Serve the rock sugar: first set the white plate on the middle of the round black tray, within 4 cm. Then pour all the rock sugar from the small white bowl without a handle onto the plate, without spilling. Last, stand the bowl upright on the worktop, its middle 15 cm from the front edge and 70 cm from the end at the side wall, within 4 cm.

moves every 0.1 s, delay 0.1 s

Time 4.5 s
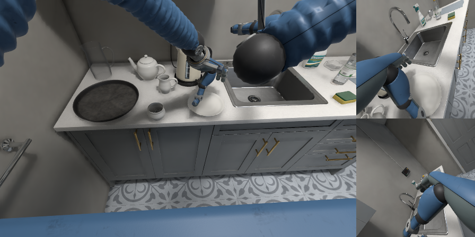C547 R573547387497524597600500503154t526483696i537667699m507668700r478668694e618469307 L542629412499600498439498421154t527552672i537300672m507299673r478298667e459497324

L498499500501500500500
hold
hold
hold
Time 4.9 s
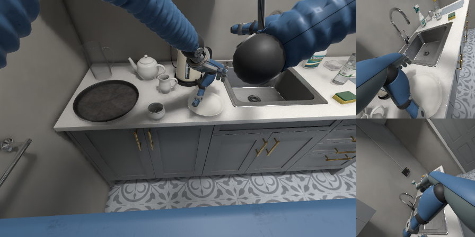C547 R573547387497524597600500503154t526483696i537667699m507668700r478668694e618469307 L543630413500600500439500421154t527552672i537300672m507299673r478298667e460497324

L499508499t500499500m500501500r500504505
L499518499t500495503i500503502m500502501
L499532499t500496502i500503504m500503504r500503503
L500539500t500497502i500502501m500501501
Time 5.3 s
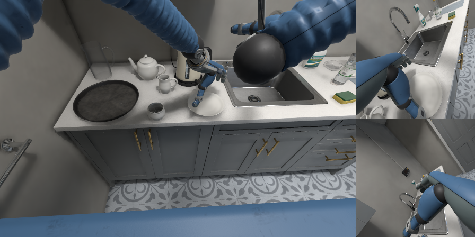C547 R573547387497524597600500503154t526483696i537667699m507668700r478668694e618469307 L543632413500600500439499421154t527550673i537300673m507300673r478301671e460499325

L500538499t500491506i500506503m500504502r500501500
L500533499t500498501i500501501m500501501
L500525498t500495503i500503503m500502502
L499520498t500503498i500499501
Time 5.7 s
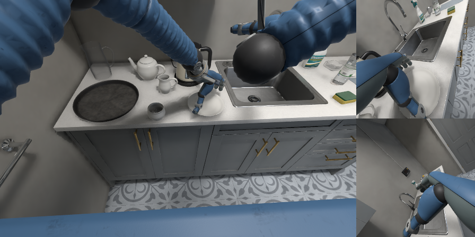C547 R573547387497525597600500503154t526483696i537667699m507668700r478668694e618469307 L543644413500600499439499421154t527543678i537305676m507303676r478303672e464507327

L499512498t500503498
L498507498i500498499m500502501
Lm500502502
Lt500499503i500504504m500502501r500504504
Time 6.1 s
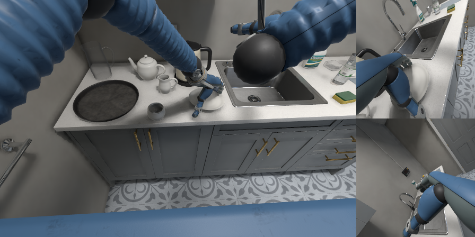C547 R572547387497524597600500503154t526483696i537667699m507668700r478668694e618469307 L543649414501600501439501421154t527546676i537304677m507301676r478303672e466509327

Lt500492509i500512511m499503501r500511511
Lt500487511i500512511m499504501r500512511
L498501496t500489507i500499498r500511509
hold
